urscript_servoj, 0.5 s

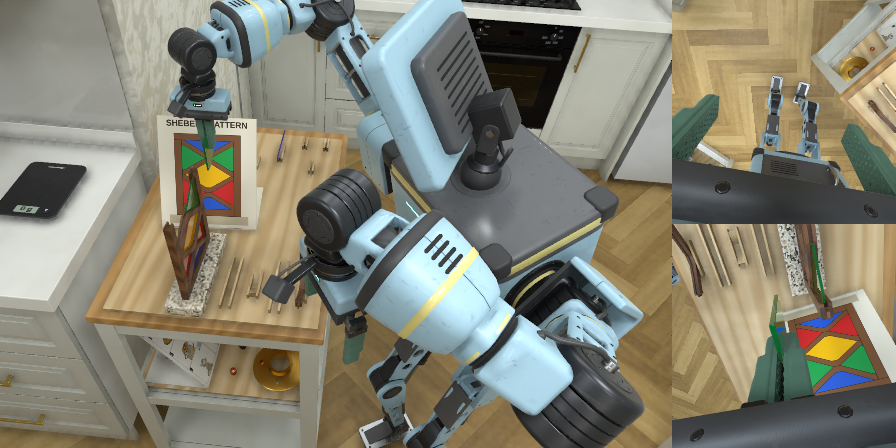R joints 0 134 16 94 132 -85 -45, 416 -433 1237, -1 0 -100, 86 -52 -1, 3. L joints 146 30 -94 91 -53 105 -115, 403 141 1323, 1 0 -100, 0 -100 0, 110. Torso joints 489. Base. Camera 599 499 1919, -34 -62 -71, -90 44 4
servoj([0.0051, 2.3380, 0.2757, 1.6411, 2.3108, -1.4901, -0.7858]) # right
rq_move(248) # right
servoj([2.5500, 0.5303, -1.6389, 1.5923, -0.9305, 1.8393, -2.0094]) # left
rq_move(0) # left
set_torso([0.489])
set_base([0.000, 0.000, 0.0000])

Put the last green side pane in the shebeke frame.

servoj([-0.0636, 2.3287, 0.3504, 1.5928, 2.2864, -1.5017, -0.7693]) # right
rq_move(254) # right
servoj([2.5517, 0.5313, -1.6378, 1.5916, -0.9295, 1.8404, -2.0096]) # left
set_base([0.000, 0.000, 0.0001])
